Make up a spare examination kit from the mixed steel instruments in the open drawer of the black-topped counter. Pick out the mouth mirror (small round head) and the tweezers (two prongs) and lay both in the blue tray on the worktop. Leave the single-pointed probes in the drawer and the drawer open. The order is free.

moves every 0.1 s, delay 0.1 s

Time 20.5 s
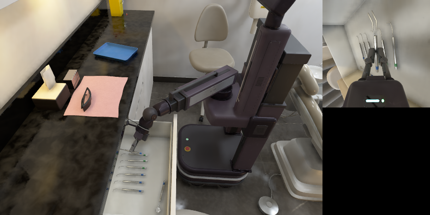C543 R465710404456569443519570569007e507676446

R519495490489492488500
R521495491490492487500
R522495493491492486500
R523495495492492485500
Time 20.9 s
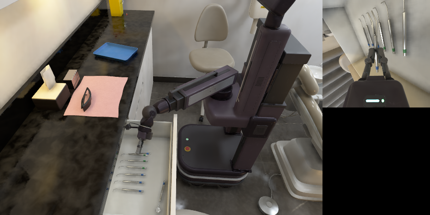C543 R474708400476565428526576560007e506676448

R522496498494493486500
R520496499496494487500
R517497500497494489500
R513497501498495491500
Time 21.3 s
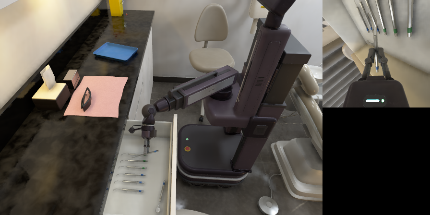C543 R483706399496561421536575556007e506676451

R508498500
R503500500500499498500
R500500500
hold
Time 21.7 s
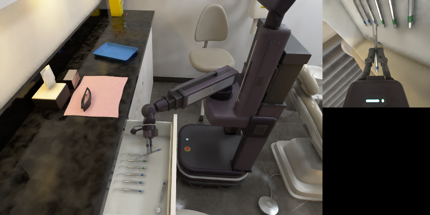C543 R486706399503560420538573557007e506676451

hold
R500498500
R500493500e500494500
R500488500e500489500
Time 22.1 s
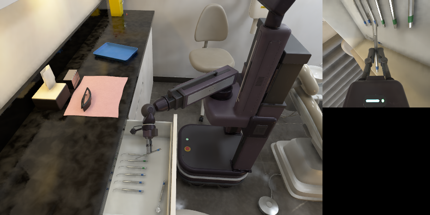C543 R486705399503560420538573557007e505676451

R500484500e500485500
R500480500e500481500
R500476500e500479501
R500473500e500478502
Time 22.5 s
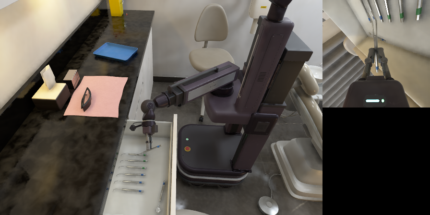C543 R486697399503560420538573557007e505669451

R500471500e500478502
R500472500e500478502
R500474500e500478501
R500475500e500478500
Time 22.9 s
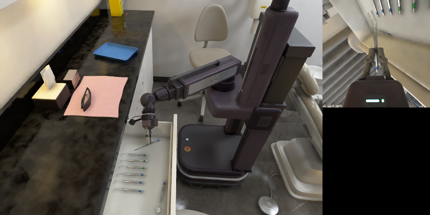C543 R486686399503559419538574555007e505659452

R500474500e500478501
R499474500e500478501
R499474500e500478501
R500474500e500478501
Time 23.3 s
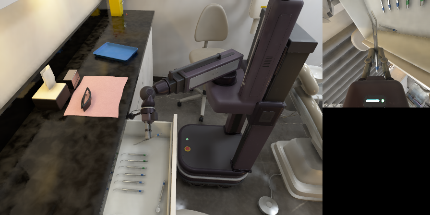C543 R485677399503559419538574555007e505649452

R500474500e501478501
R500474500e500478501
R500474500e500478501
R500475500e500478501
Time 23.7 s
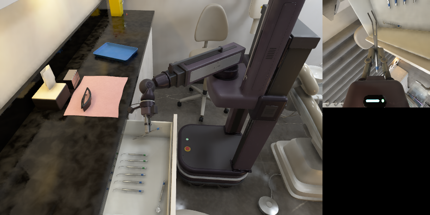C543 R485667399503559419538574555007e505639451

R500474500e500478501
R500475500e500478501
R500475500e500478501
R500474500e500478501
